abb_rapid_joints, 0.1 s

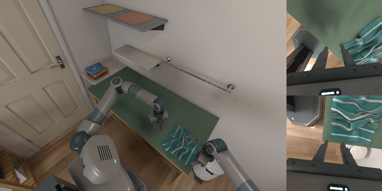R joints 122 60 -112 121 -71 82 -33, 492 -302 121, 0 10 -99, 100 0 0, 45. L joints 103 23 -89 110 -72 83 -36, 497 3 120, -9 -14 -99, 84 -54 0, 45. Torso joints 535. Base. Camera 68 -214 995, 52 44 -73, 66 -75 2
T_ROB_R: MoveAbsJ [122.1,59.9,-112.4,121.0,-70.6,82.1,-32.7], vmax, fine, tool0;
T_ROB_R: g_MoveTo 45.2;
T_ROB_L: MoveAbsJ [102.7,22.8,-89.1,109.8,-71.7,83.4,-35.8], vmax, fine, tool0;
T_ROB_L: g_MoveTo 44.6;
Set_torso [535.3];
Set_base [0.0,0.0,0.0];

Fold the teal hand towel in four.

T_ROB_R: MoveAbsJ [120.1,58.9,-113.0,120.9,-72.5,80.7,-32.6], vmax, fine, tool0;
T_ROB_R: g_MoveTo 42.2;
T_ROB_L: MoveAbsJ [101.9,18.7,-90.5,107.6,-74.0,83.2,-35.2], vmax, fine, tool0;
Set_base [0.0,-0.1,0.0];
